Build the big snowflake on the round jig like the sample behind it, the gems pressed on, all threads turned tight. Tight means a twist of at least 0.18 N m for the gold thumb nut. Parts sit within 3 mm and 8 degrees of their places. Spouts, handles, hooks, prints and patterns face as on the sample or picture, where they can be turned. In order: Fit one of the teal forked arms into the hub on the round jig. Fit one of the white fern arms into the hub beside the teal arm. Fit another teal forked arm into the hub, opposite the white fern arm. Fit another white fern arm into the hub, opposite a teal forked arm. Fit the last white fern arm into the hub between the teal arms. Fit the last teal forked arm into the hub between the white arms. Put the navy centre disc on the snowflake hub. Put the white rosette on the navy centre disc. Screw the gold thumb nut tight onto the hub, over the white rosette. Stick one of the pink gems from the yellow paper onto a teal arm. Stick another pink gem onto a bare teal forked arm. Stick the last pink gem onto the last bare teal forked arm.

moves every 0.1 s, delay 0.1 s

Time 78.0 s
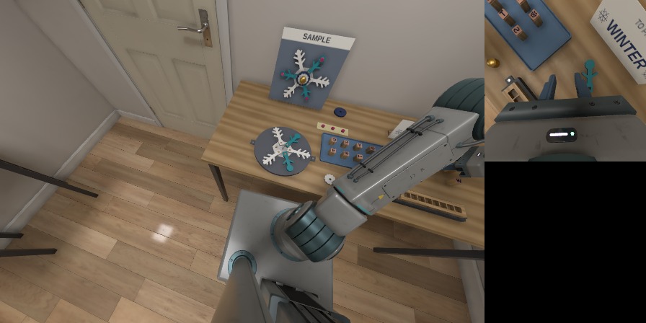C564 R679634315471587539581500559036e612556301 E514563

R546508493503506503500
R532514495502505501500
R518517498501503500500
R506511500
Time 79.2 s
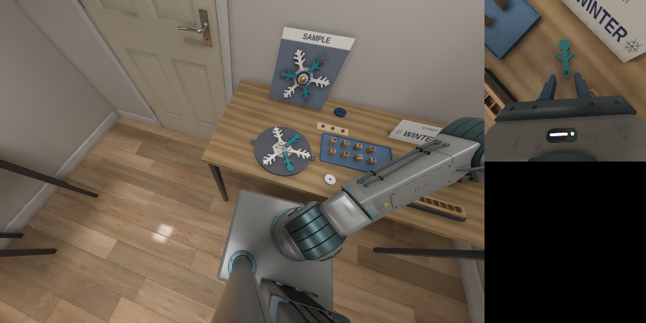C564 R691645318472585543585501553036e623570297 E514563

R493516512
R497513507
R499507503
hold
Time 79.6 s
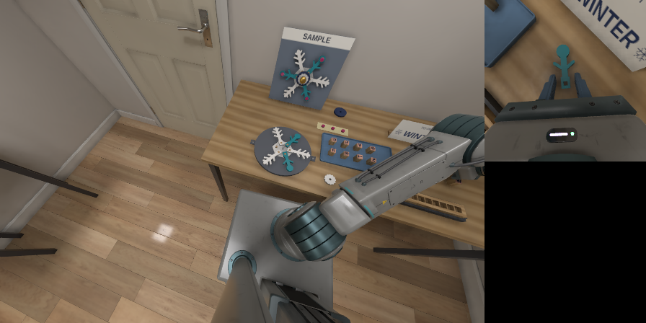C564 R689650321472585544585501553036e622571300 E514563

R500501500
R500501500500500500464
hold
hold
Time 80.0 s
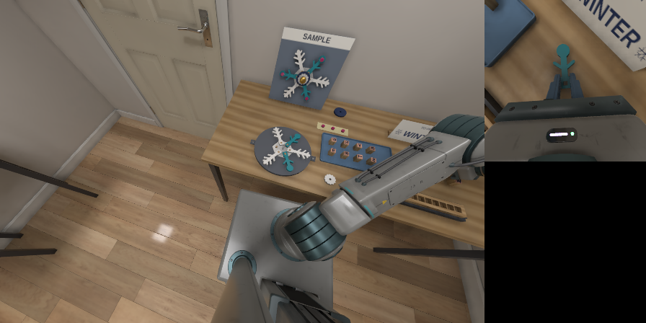C564 R689650321472585544585501553017e623571300 E514563

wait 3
R500489500
R499477501
R492463501500499500500
R483459502500498500500
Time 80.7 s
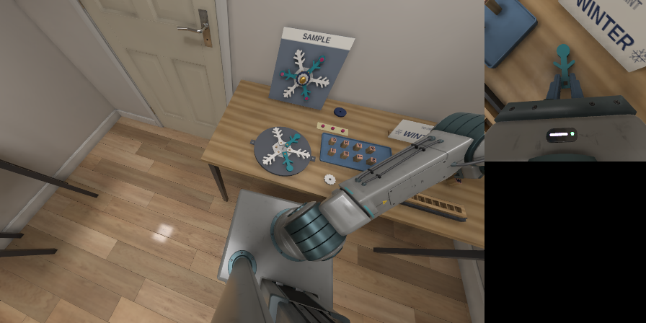C564 R689644321472585544585501553017e620566299 E514563

R466470504500496500500
R451487507500494500500
R443498509499492500500e461468518
R443500508499492501500e461471516
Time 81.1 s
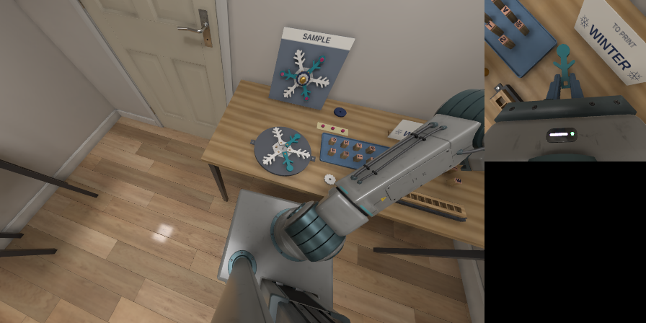C564 R676634323470585543582500557017e611555302 E514563

R443500508500493501500e462473511
R443500508500493500500
R442500508500492500500
R443500508500492501500
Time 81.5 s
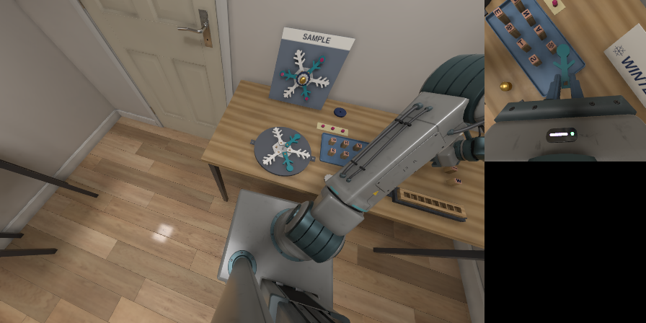C564 R650634327465585539575500567017e590540307 E514563

R444500508499493501500
R443500508499493500500
R443499508500493500500e464479492
R444499508500493500500
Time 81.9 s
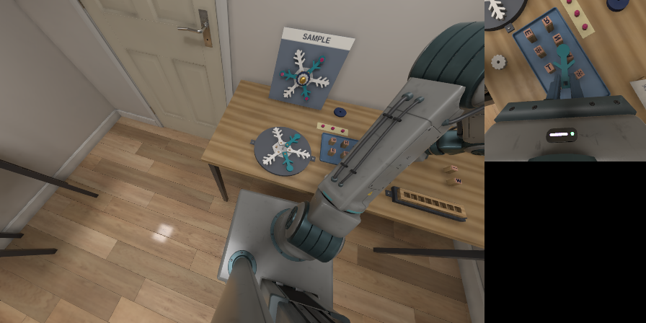C564 R626634330461585535567500574017e575531304 E514563

R444500508500493501500
R443500508500493501500
R444500508500493500500
R444500508500492500500
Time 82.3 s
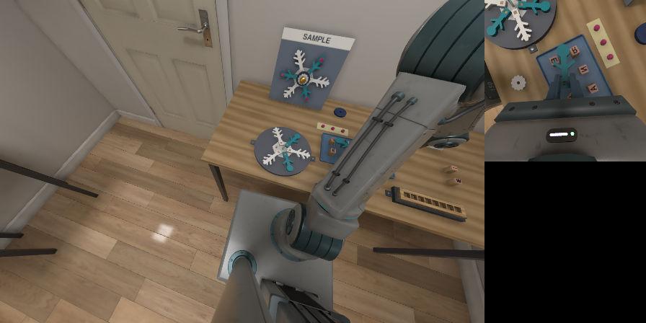C564 R602634334458585531560501580017e562523297 E514563

R443499508500492500500
R443499508500493501500
R444500508500493501500
R444500508500493500500
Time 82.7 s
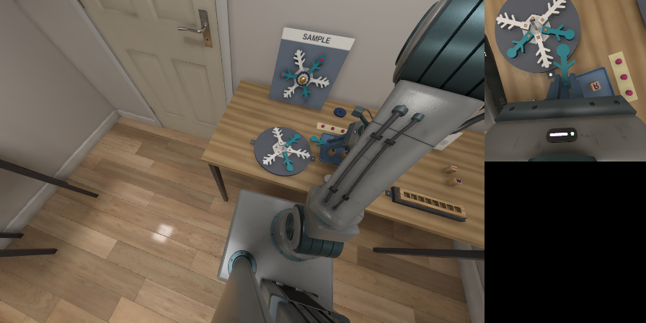C564 R578634337455585526551501586017e554518288 E514563

R444500508500493500500
R444499508500493500500
R444500508500493501500
R446501508501494501500
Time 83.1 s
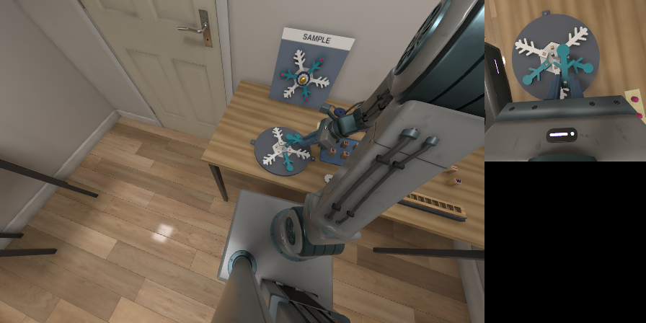C564 R555634340453586521541501591017e548516281 E514563

R453507506501495500500e487501503
R463514505500495500500e487504512
R477520503e490506520
R490520502e494507522
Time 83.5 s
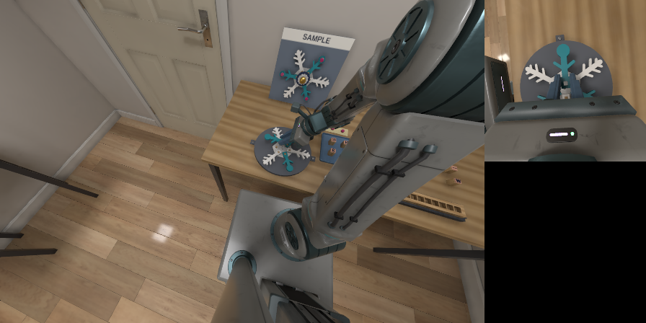C564 R537638342451586517534501594017e544517285 E514563

R498513501
R499505500
hold
hold
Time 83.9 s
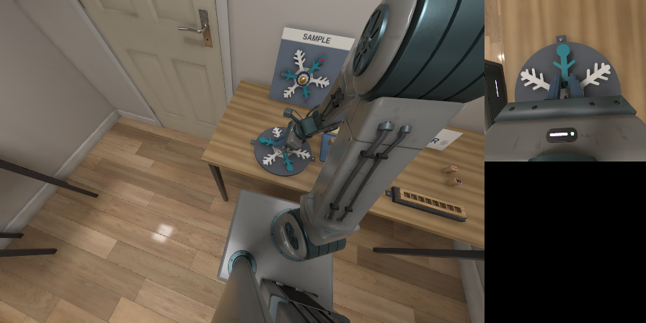C564 R535642343451585517534501594017e543518289 E514563

R500504499500499500500
R500509499500498500500
R499511499
R500509500
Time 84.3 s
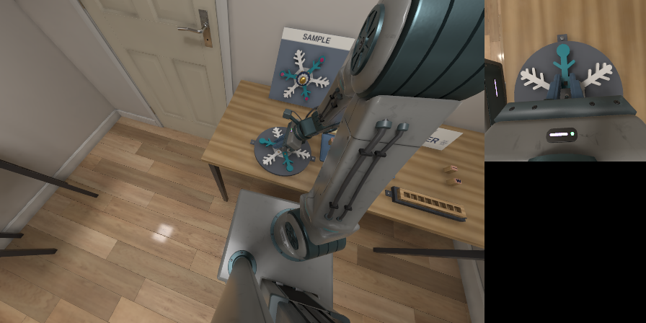C564 R535645342451585516532501595017e542520292 E514563

R501505500
R501502501500501500500
hold
hold
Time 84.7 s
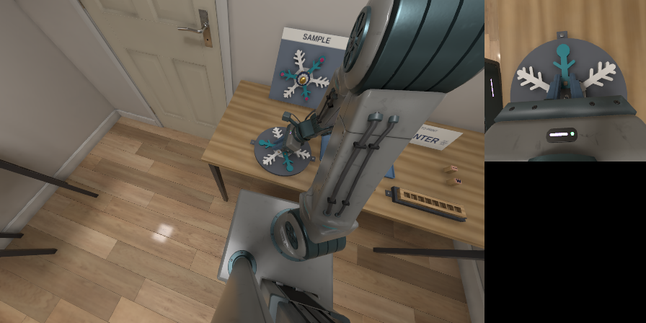C564 R535646343451585517533501594017e542520294 E514563

R500501501501500500510
R500501501501500500508
R500501500
hold
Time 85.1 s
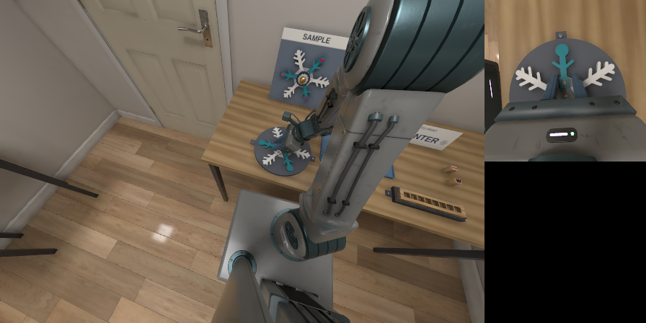C564 R535646343451585517533500594025e542520294 E514563

hold
hold
R500490500
R502479501500501500540
R510469505500503501540
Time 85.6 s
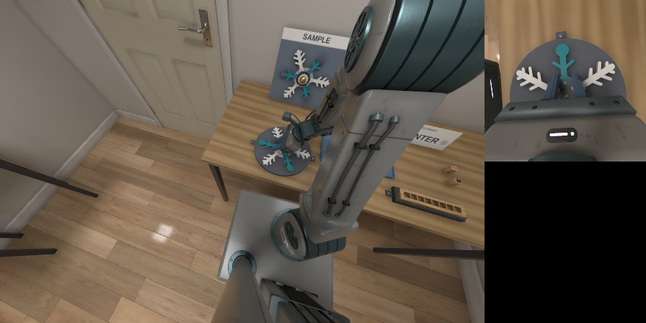C564 R535644343451585517533500594025e543519289 E514563

R521468510501506501540
R535478517501511501520
R545491520502514502500
R550500524502515502500
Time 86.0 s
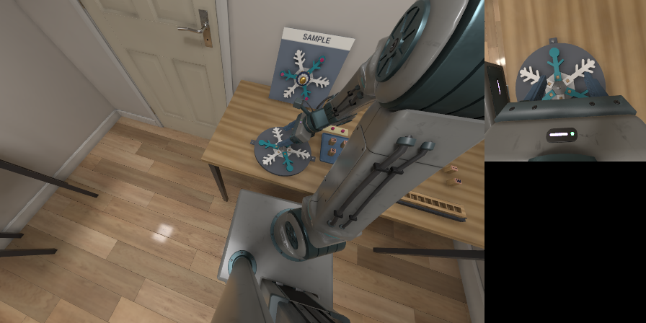C564 R546633348452584524544500590075e546517285 E514563

R550501524502515502500
R550500524502515502500
R551500524503515502500e510512527
R551500524503515502500
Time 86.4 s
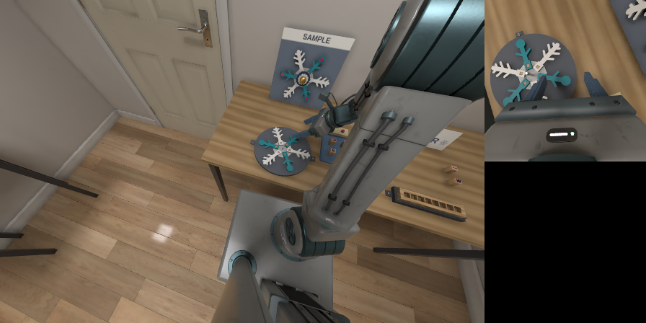C564 R567633358455582536562499578075e551521296 E514563

R550500523502515502500
R551499523502515502500
R551500523503515502500
R550500523503515502500
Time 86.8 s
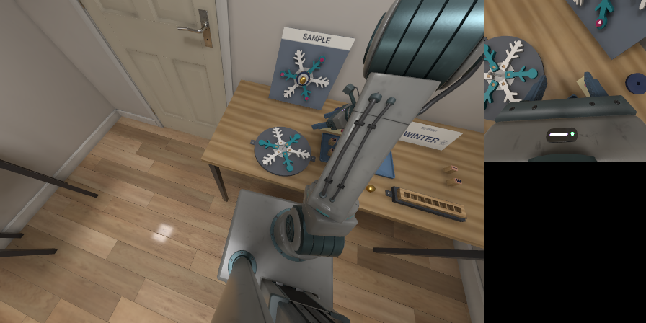C564 R588633368462579548578499563075e557527306 E514563

R550500523502515502500
R551499523502515502500
R551500523503515501500
R549504522503515501500e517520520
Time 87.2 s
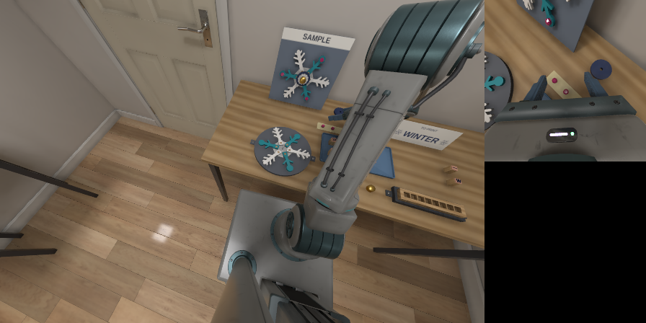C564 R609633377471576558589500545075e566534314 E514563

R543508520502513501500
R530514514501509501500
R517516507501506501500
R506512502
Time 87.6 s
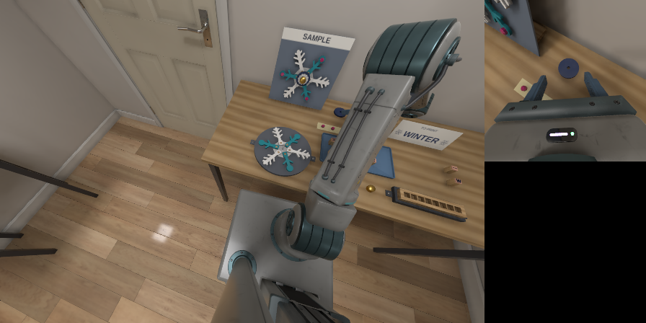C564 R624637384479575563595501531075e571541319 E514563

hold
hold
hold
R497504507
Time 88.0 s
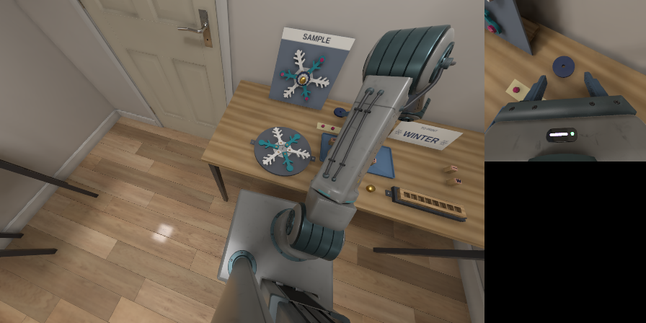C564 R626640385480574564596501529075e572543321 E514563

R494508514
R491513520
R491514521
R492514519500500499500
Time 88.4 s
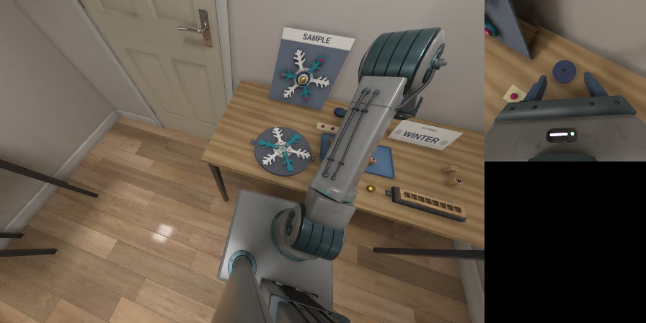C564 R623644391480574564596501529075e571546325 E514563

R494513515
R496511509
R498510505
hold
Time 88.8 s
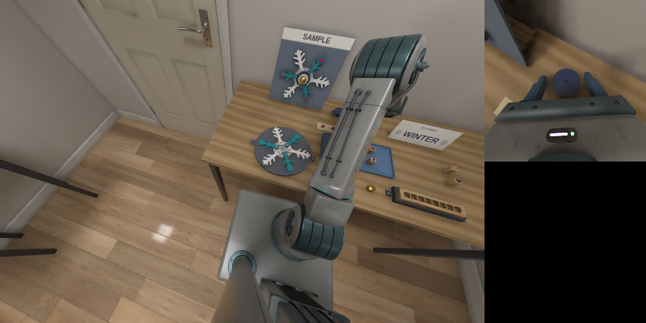C564 R621649396481575564596500529075e571550328 E514563

hold
R500501500500500500460
R500501500500500500460
R502501500500500500460
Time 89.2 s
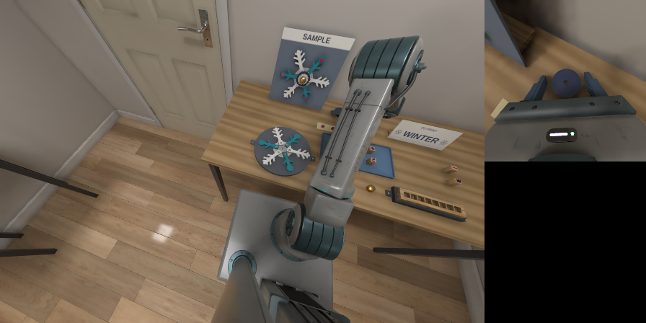C564 R621650396480574564596501529061e571550328 E514563

R501501500500500500490
R501501500500500499490
R500501500500500499490
hold
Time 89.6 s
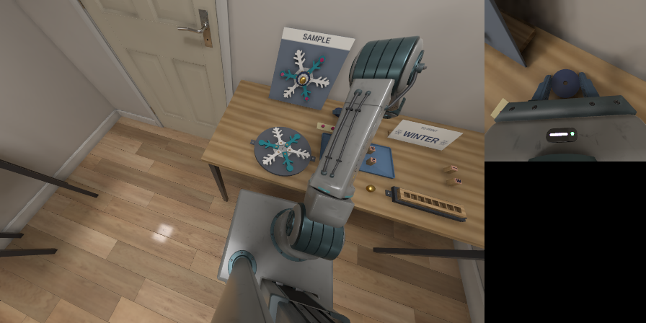C564 R621649396480574564596500529054e572550328 E514563

hold
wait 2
R500492500
R500482500
R500469500500500500500
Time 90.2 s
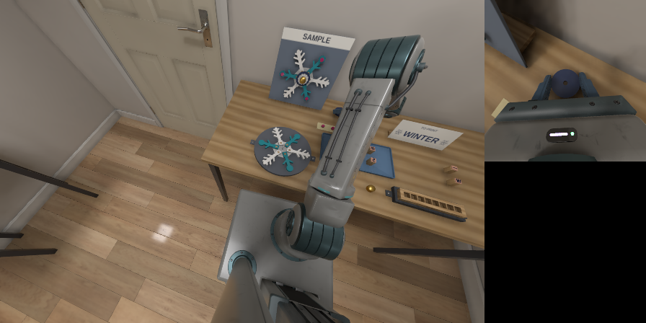C564 R621646396481574564596500529054e570548326 E514563

R500464500
R500467500
R500476500
R500488500
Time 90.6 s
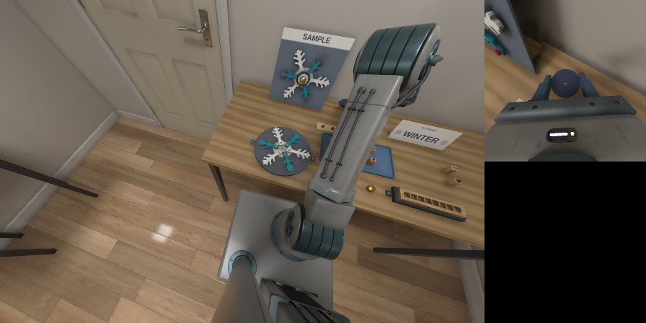C564 R621634396481575564596500529054e568543323 E514563

R500495500
hold
hold
B499500500
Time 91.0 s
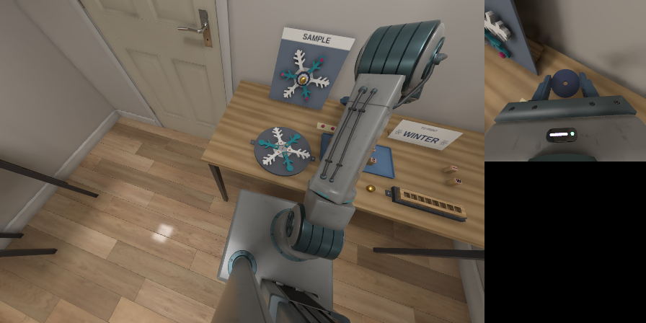C564 R621632396481574564596500529054e568541321 E514563

B492500500
B480500500
B465500500
B452500500
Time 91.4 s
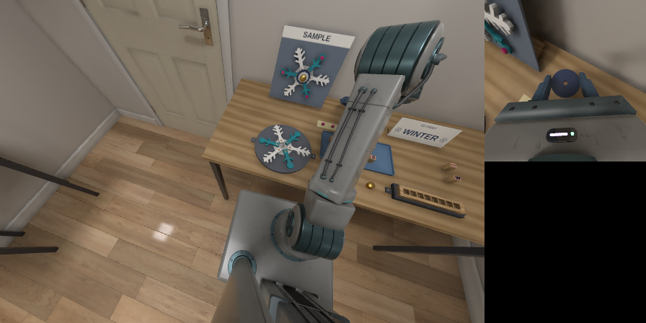C564 R621632396480575564596501529054e567541321 E514563

B442500501
B438500501
B438500501
B442500500
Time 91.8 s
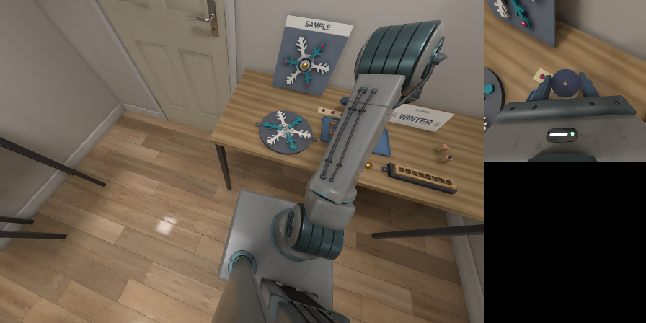C564 R621632396481574564596500529054e568541322 E514563

B449500500
B460500500
R500501501 B474500500
hold
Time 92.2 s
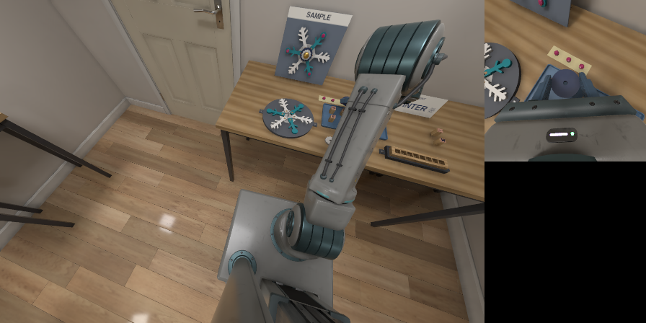C564 R621632397481574564596500529054e568541322 E514563

hold
hold
R489500499 B499500500
R476499497
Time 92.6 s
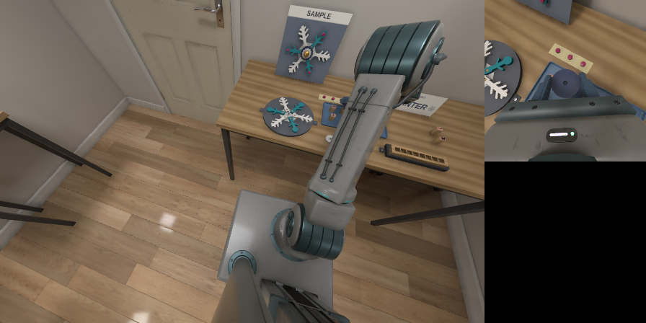C564 R620632396481574564596500529054e567541321 E514563

R461499496
R453500496
R447500496
R445500495
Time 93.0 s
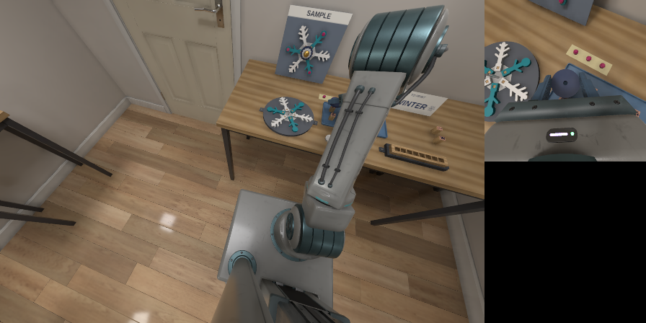C564 R601632395481574564596500529054e557534315 E514563

R444500495
R444500495
R444500496e476487482
R446500496
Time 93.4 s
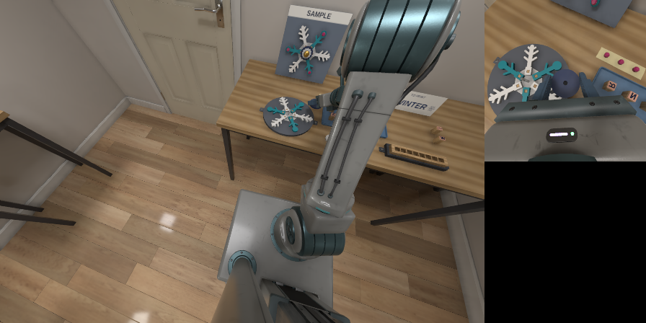C564 R578632393481575564596500529054e547527307 E514563

R448502496
R453503495
R465507497
R477510498
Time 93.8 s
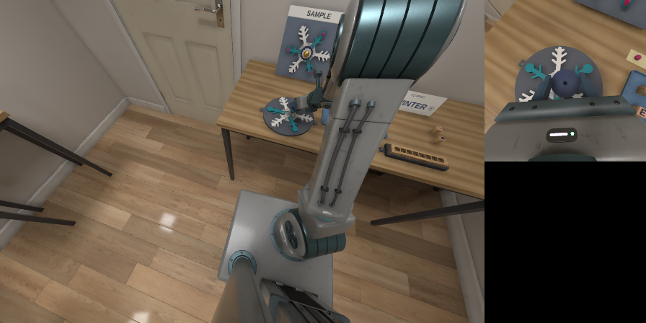C564 R559634391481575564596500529054e541524302 E514563

R490509499500501501500
hold
R500500500500500500500
hold
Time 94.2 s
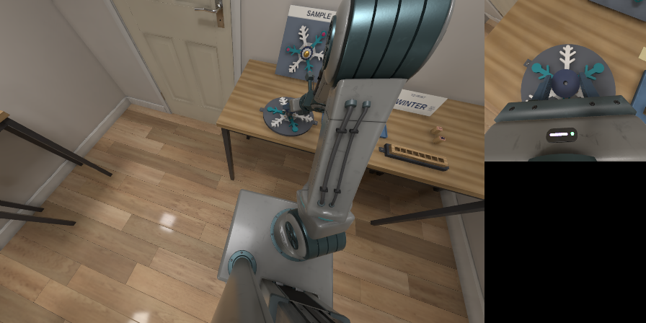C564 R556636391481575564596500528054e540525303 E514563

hold
R499502501500497500500
R499505501501495500500
R499507501
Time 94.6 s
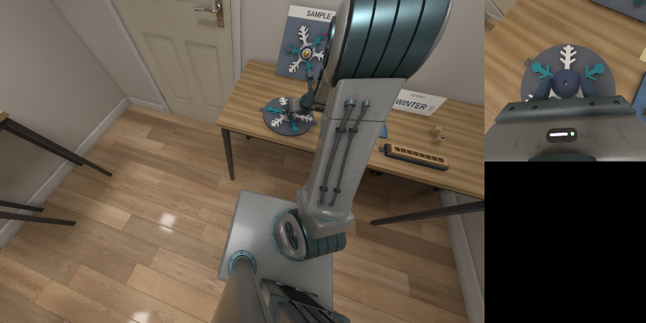C564 R556637391479574563595500532054e540526304 E514563

R499508500500498500500
R500510500
R501513500
R501514500
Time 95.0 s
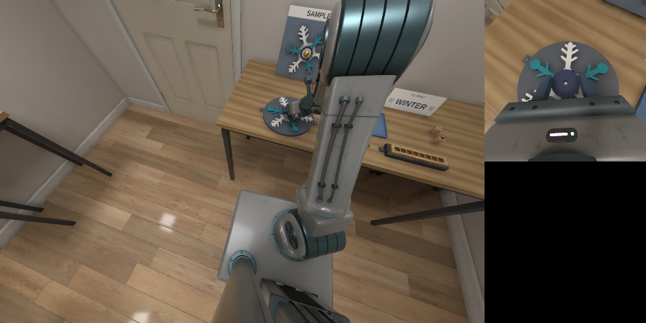C564 R556641391478574563594500533053e540528308 E514563

R500513500
R500509500
hold
hold
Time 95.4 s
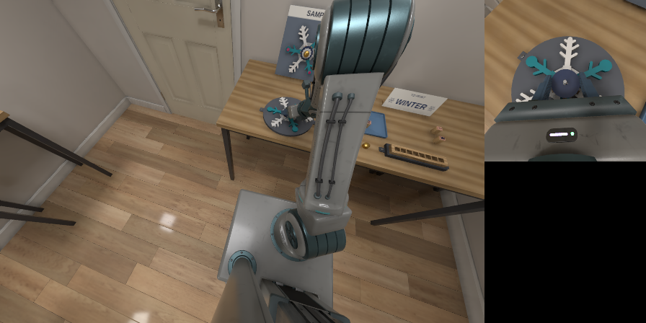C564 R556645391478574563594500533053e540530311 E514563

R500501499500500500512
hold
hold
hold
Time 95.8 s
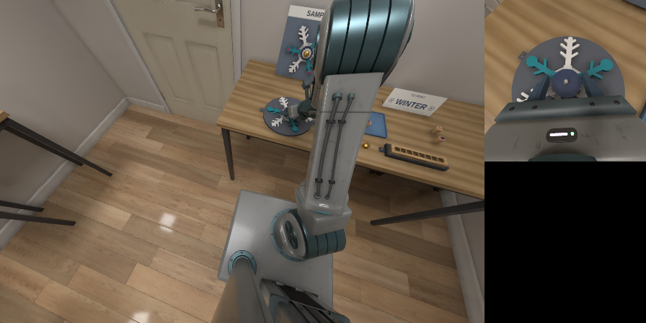C564 R556645391478574563594500533065e540530311 E514563

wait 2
R501491500
R502480498499501500495
R511472490500502500500
R520473479500503500500
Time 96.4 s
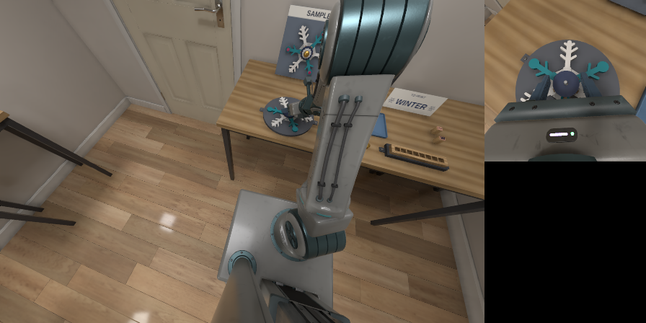C564 R557638389479574563595500532060e541526304 E514563

R530483469500505500500
R535493464500505500500
R538500462499506500500
R538500462499506500500
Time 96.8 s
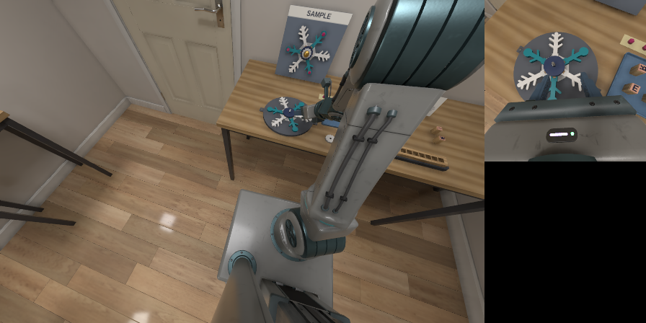C564 R571633375484574565597500525060e547520294 E514563

R538500461500506500500e510495487
R539500461500506500500
R538501462500506500500
R538501462500506500500
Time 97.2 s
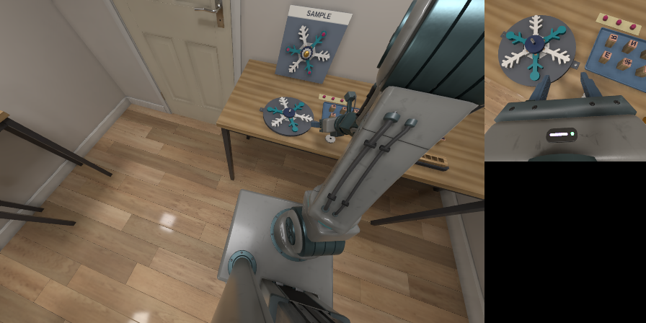C564 R587633359489574566599500516060e552519289 E514563

R536505463499506500500
R532508467499505500500
R522514477499504500500
R512517488
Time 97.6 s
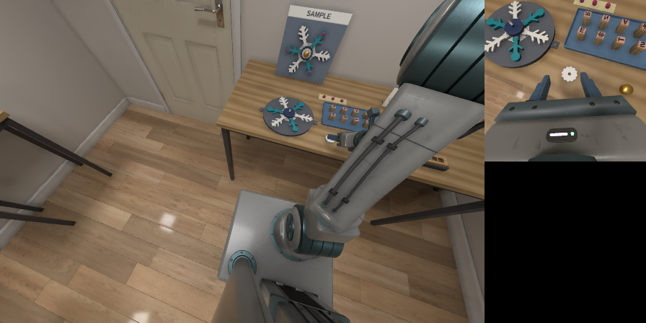C564 R599635347493575566600500510060e556519288 E514563

R505512496500501500500
hold
hold
hold
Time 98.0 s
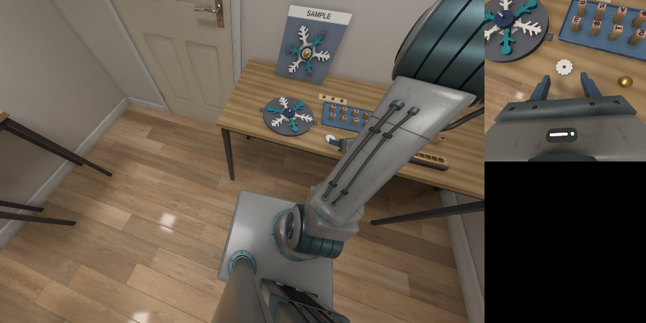C564 R601639345494575566600500508060e559521294 E514563

R499505507
R498509514
R497514520
R497515522
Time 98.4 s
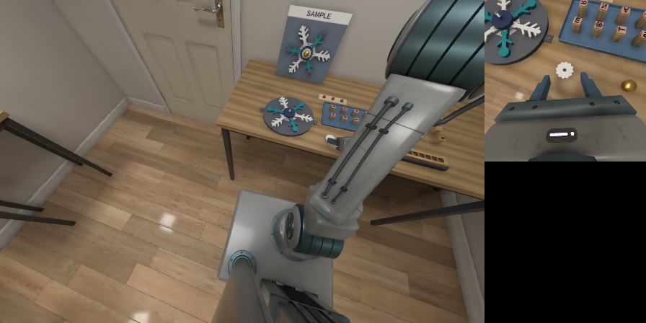C564 R600643350494575566600500508060e559524299 E514563

R497514519500500501500
R498512514
R499510508e499510516
R499509505
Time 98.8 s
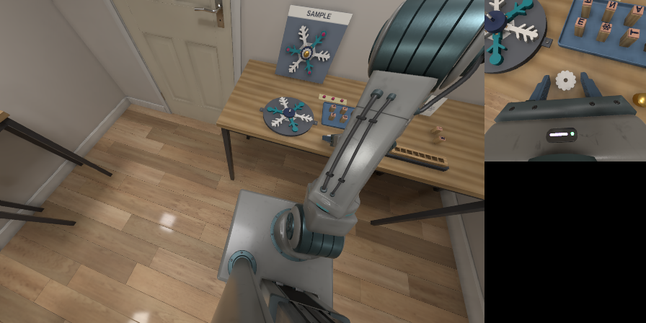C564 R599648356494575566600501508060e559528307 E514563

R500506502
hold
R500502500500500500460
R500502500500500500460
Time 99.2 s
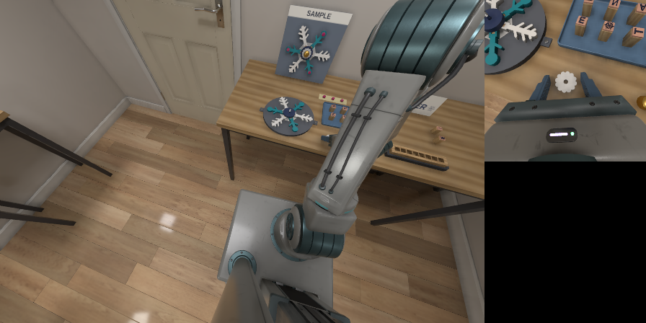C564 R599649356494574567600501508056e559529309 E514563

R500502500499500500460
R501502501499500500490
R501502501500500500490
R501502501500500500490
